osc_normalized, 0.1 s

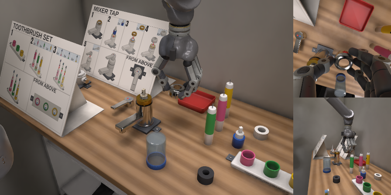R 616 -273 146, -1 1 -100, 2 -100 -1, 49, tips 0 -33 176, 30 25 176, 0 40 179, -30 26 177. Base. Camera -111 -482 616, 76 33 -56, 38 -93 -2

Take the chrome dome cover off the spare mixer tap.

[0.000, -0.007, -0.134, 0.002, -0.006, -0.280, 0.55, 0.000, -0.010, 0.002, 0.000, 0.002, 0.007, 0.000, -0.007, 0.000, 0.000, 0.000, 0.000, 0.000, 0.000, 0.000]
